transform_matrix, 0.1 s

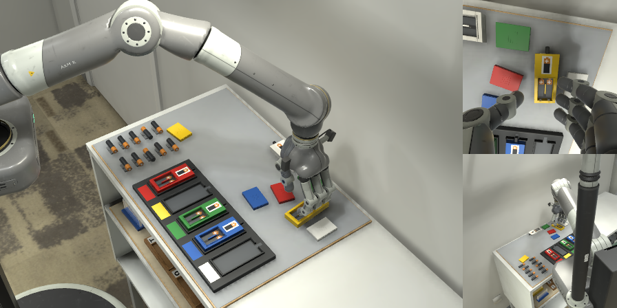R 747 -171 78, -1 -1 -100, 38 -93 0, 53, tips 0 -39 176, 30 37 178, 0 37 178, -30 37 178. Base. Camera 299 -1163 1248, 19 70 -69, 96 -29 -2
matrix: 0.926 0.378 -0.013 0.747 0.378 -0.926 -0.006 -0.171 -0.014 0.001 -1.000 0.078; gripper: 0.053; thumb: 0.000 -0.039 0.176; index: 0.030 0.037 0.178; middle: 0.000 0.037 0.178; ring: -0.030 0.037 0.178
base: 0.000 0.000 0.000

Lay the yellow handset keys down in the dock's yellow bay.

matrix: 0.921 0.390 -0.002 0.774 0.390 -0.921 -0.002 -0.168 -0.002 0.001 -1.000 0.063; thumb: 0.000 -0.038 0.176
